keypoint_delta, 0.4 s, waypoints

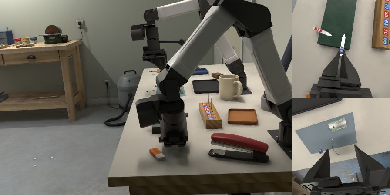R 72 268 1398, 5 100 -3, -12 -2 -99, 75. L 59 359 893, 3 78 62, 100 0 -5, 8. Camera 1184, -2 27 96, 100 7 0

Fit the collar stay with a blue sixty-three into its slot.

R500500500 L519464524479522467496517473
